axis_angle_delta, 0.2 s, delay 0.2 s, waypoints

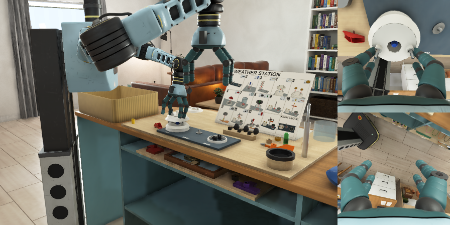R 372 -385 1188, -1 0 -100, 83 -57 -1, 91, tips 18 -53 131, 19 53 131, -19 54 131, -19 -54 131. L 367 153 963, -19 -14 -97, 58 -82 0, 71, tips 19 44 131, 19 -43 131, -19 -53 131, -19 53 131. Base. Camera 153 -1169 1292, 14 96 -23, 99 -15 -2

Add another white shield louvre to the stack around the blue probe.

right position: 0.0 0.0 0.0; rotation: 0.20 -0.78 -0.59 0.4; gripper: 9.1; index: 0.0 0.0 0.0; middle: 0.0 0.0 0.0; ring: 0.0 0.0 0.0
left position: 0.1 0.0 -1.9; rotation: -0.18 0.54 0.82 0.6; gripper: 5.6; thumb: 0.0 -0.9 0.0; index: 0.0 1.5 -0.1; middle: 0.0 0.0 0.0; ring: 0.0 0.0 0.0
base: 0.0 0.0 -0.1
